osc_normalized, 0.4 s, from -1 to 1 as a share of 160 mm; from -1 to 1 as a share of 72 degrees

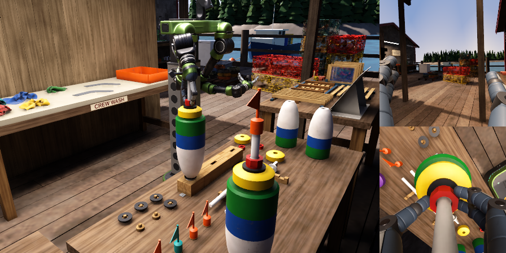R 533 -759 423, 0 0 -100, -85 52 0, 32, tips 0 -25 144, 12 24 146, -12 26 146. L 178 440 312, -39 84 38, 88 46 -12, 126, tips 0 75 145, 12 -74 147, -12 -74 147. Base. Camera 1255 -1664 726, -59 73 -34, 78 62 -1

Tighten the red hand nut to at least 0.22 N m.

[-0.001, 0.001, -0.005, 0.004, 0.006, 0.490, 0.35, 0.000, -0.054, 0.008, 0.000, 0.045, 0.005, 0.000, 0.052, 0.007, 0.000, 0.000, 0.000, 0.000, 0.000, 0.000, -1.00, 0.000, 0.000, 0.000, 0.000, 0.000, 0.000, 0.000, 0.000, 0.000, 0.000, 0.000, 0.000]
